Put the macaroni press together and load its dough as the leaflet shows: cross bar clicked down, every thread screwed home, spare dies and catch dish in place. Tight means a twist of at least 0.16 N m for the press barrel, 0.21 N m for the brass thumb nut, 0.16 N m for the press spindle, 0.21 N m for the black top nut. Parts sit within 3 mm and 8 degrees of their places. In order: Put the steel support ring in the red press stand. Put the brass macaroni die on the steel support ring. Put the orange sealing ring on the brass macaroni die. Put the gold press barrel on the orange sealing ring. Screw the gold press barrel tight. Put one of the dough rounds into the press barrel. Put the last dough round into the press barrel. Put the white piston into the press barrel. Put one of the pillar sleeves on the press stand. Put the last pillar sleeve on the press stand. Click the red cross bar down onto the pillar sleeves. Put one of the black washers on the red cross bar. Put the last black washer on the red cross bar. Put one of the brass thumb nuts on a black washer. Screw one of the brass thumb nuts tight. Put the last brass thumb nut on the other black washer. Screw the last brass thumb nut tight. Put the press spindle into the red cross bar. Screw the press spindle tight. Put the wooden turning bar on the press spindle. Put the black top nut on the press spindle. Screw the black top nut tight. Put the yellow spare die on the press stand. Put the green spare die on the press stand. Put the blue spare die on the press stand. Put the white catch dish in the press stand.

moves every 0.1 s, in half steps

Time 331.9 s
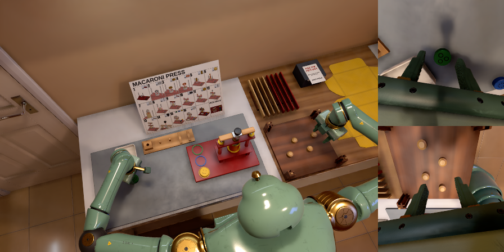C565 R621767363500600500547500412050e672724312 L418794326500600499461499408057e407733256

L457528497501488501500
L480520498
hold
L500500500
hold
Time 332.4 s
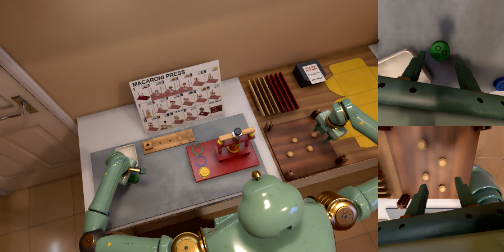C565 R621767363500600500547500412050e672724312 L414798326500600500464499407057e407734255

hold
hold
L504516501
L507532501
L506534500
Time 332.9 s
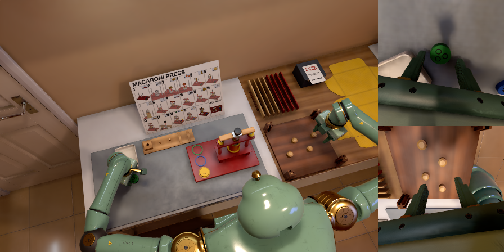C565 R621767363500600500547500412050e672724312 L414802326500600500464499407057e407736256

L503526500
L500514500
hold
hold
